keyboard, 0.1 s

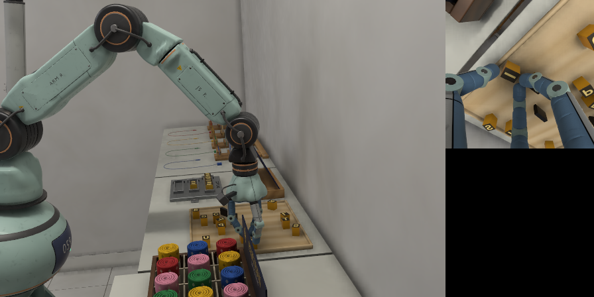R 32 484 1038, 0 100 0, -36 0 93, 20, tips 0 -38 147, 7 4 147, -8 4 147. Base. Camera 1326, -2 25 97, 100 6 0

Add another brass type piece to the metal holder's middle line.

> f3 x1
